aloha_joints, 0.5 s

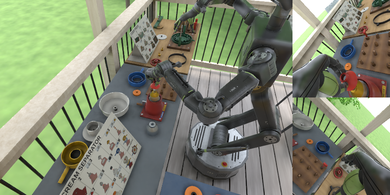R joints 105 55 -89 117 77 -73 50, 478 -177 391, -1 0 -100, 96 26 -1, 96, tips 15 -12 123, 21 106 124, 4 106 125, -13 107 122, -28 104 102. L joints 58 58 -57 100 78 -57 -5, 529 234 246, 5 -5 -100, -76 65 -7, 19, tips 15 -28 124, 24 -64 125, 6 -61 125, -10 -41 61, -21 -40 55. Torso joints 451. Base. Camera 248 1006 964, 28 -64 -72, -92 -39 -1
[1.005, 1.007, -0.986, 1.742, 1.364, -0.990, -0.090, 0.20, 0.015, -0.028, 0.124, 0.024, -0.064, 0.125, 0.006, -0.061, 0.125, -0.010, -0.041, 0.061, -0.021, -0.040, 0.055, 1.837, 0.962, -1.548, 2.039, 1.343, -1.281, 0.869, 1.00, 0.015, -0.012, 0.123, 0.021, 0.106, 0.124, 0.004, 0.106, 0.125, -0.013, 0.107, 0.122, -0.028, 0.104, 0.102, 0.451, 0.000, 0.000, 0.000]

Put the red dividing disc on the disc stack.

[0.973, 1.037, -0.978, 1.729, 1.393, -0.964, -0.141, 0.05, 0.015, -0.032, 0.124, 0.023, -0.063, 0.124, 0.006, -0.058, 0.125, -0.010, -0.041, 0.062, -0.021, -0.040, 0.056, 1.836, 0.962, -1.549, 2.039, 1.343, -1.281, 0.869, 1.00, 0.015, -0.012, 0.123, 0.021, 0.106, 0.124, 0.004, 0.106, 0.125, -0.013, 0.107, 0.122, -0.028, 0.104, 0.102, 0.451, 0.000, 0.000, 0.000]
